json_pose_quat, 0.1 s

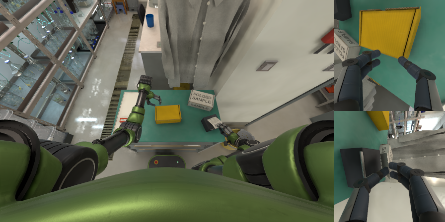R 366 -392 144, 83 52 -22, 19 12 98, 0, tips 0 -8 145, 12 6 145, -12 7 145. L 564 83 141, -11 -51 -85, -15 86 -49, 39, tips 0 28 146, 12 -27 147, -12 -28 147. Base. Head 0 63. Camera 96 -1 931, 45 0 -89, 0 -100 0
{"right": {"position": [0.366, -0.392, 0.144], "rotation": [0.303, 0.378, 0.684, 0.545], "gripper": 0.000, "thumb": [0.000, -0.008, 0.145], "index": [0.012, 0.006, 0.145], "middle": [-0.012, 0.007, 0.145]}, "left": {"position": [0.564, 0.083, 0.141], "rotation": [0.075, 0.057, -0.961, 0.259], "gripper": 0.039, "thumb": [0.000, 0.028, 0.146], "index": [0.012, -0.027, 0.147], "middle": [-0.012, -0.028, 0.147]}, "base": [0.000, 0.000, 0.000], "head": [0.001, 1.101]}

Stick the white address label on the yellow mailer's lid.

{"right": {"position": [0.407, -0.352, 0.145], "rotation": [0.307, 0.390, 0.680, 0.539], "thumb": [0.000, -0.006, 0.144], "index": [0.012, 0.004, 0.144], "middle": [-0.012, 0.005, 0.145]}, "left": {"position": [0.564, 0.084, 0.141], "gripper": 0.029, "thumb": [0.000, 0.023, 0.145], "index": [0.012, -0.022, 0.147], "middle": [-0.012, -0.023, 0.147]}, "head": [0.002, 1.101]}
